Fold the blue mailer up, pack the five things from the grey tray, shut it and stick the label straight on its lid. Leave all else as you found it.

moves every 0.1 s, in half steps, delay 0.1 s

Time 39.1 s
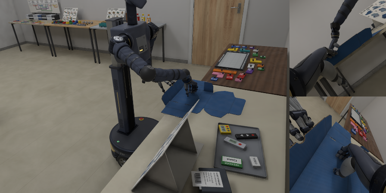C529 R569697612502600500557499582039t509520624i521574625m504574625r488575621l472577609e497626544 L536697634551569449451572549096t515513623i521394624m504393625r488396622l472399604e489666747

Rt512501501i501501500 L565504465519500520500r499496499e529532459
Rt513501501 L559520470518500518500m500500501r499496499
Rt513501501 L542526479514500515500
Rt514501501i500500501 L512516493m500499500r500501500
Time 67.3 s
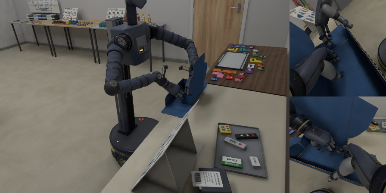C529 R544685592522581554586509450088t516491624i522594626m511595625r482602620l472591608e445640534 L567697603500600499542501591040t516481624i521426625m504426625r488425621l472423610e582633701

hold
L498486512e505486518
L498444520e514466531
L502410520t500501500e516454536
L499412523t499503500e511464534
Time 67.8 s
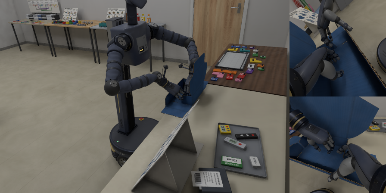C529 R544685592522581554586510450088t516491624i522594626m511594625r482601620l472591608e444640534 L566691606500600499542501591037t516478624i521426625m504426625r488425621l472423610e584629704

L500444513e498500522
L501484502e484540510
Le476560503
Le473562500
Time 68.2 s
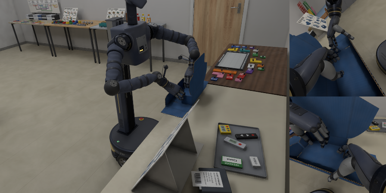C529 R544685592522581554586510450088t516491624i522594626m511595625r482601620l472591608e444640534 L566679609499600498542502591040t515480624i522426625m504426625r488425621l472423610e583629709

Le470560495
Le467560492
Le466558490
L502502499e462558487
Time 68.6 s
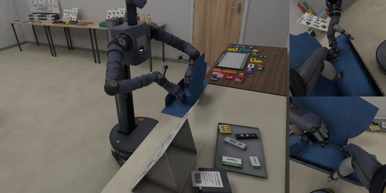C529 R544685592522581554586510450088t516491624i522594626m511595625r482601620l472591608e444640534 L566679609499600498542502591040t515481624i522426625m504426625r488425621l472423610e577642708

Le458558481
Le454554478
Le454552474
L507492512500498500500t500508500i499493500m500492500r500493500l501493500e464538489
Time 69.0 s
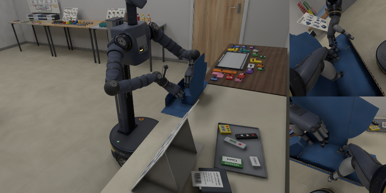C529 R544685592522581554586510450088t516491624i522594626m511595625r482601620l472591608e444640534 L566679609499600498542502591040t515481624i522426625m504426625r488425621l472423610e565657703

L516470543500492500500t500516500i499484500m500484500r500485500l500484499e488512526
R497526503 L527458571501488498500t500523500i500480500m500480500r500480500l500479496e504492557
L532466587502486501500t500523499i500477499m500477500r500476500l500481493
L534480589499484502500t500517498m500483500l501491496
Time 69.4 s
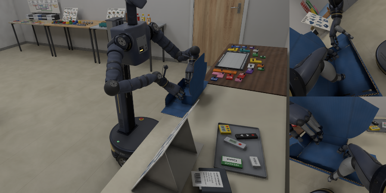C529 R544685592522581554586509450088t516491624i522594626m511595625r482601620l472591608e444640534 L570672620500600497536502593078t515500625i521407626m504407626r487407622l472405607e564657714

L533486591498482501500i500492499l500493496
L530490595491480502500i500498499r500497500l499496498
L527496598485480502500
L526502600480480502500e433480620
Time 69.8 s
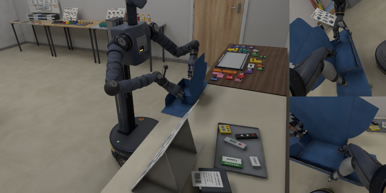C529 R544685592522581554586510450088t516491624i522594626m511595625r482601620l472591608e444640534 L576669638500600494524506597096t515512623i521395624m504394626r487394622l472397603e560655731

L524504601478480504500e416478613
L522506601476480503500e405480601
L521506598476480503500e397490578
L519510598474480503500e388508548
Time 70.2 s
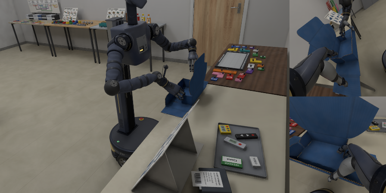C529 R544685592522581554586509450088t516491624i522594626m511595625r482601620l472591608e444640534 L581669660500597476509523597096t515512623i521399626m504394626r487393622l472395602e543650756

L516518601470482503500e380526523
L504532597466486502500
L487552586460492502500
L472568571454498501500
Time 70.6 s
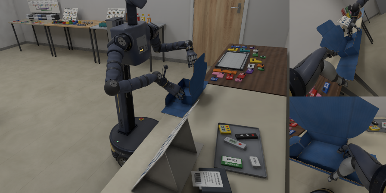C529 R544685592522581554586509450088t516491624i522594626m511595625r482601620l472591608e444640534 L583671682503589455496546589096t515512623i521399626m504394626r487393622l472395602e517655762

L464576558452502498500
L463584547454502499500
L467594534459498498500
L475600515467492498500
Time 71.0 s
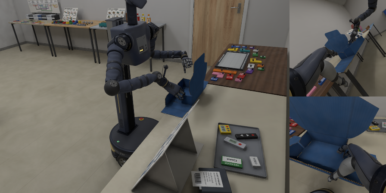C529 R544685592522581554586509450088t516491624i522594626m511595625r482601620l472591608e444640534 L575688696505565424496576565096t515512623i521399626m504394626r487393622l472395602e498666749

L485604493477484499500
L494606477485480500500
L500604473490478499500
L501582477494482498500
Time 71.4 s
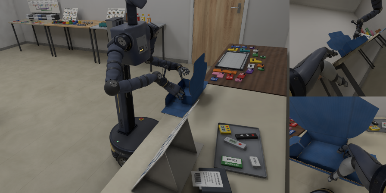C529 R544685592522581554586509450088t516491624i522594626m511595625r482601620l472591608e444640534 L572710695516551416490586551096t515512623i521399626m504394626r487393622l472395602e497674736

L500542487498490499500
hold
L502502499
hold
